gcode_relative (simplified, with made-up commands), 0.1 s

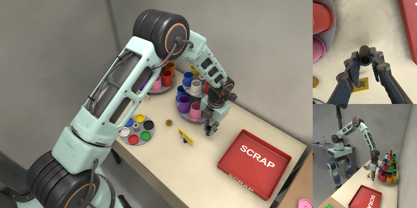R 557 60 84, -1 0 -100, 11 -99 0, 21. Base. Camera 114 -249 905, 33 53 -78, 81 -58 -6

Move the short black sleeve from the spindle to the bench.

G91 G1 X-0.2 Y-0.5 Z-1.8 A-0.1 B-0.4 C0.0 S10.2
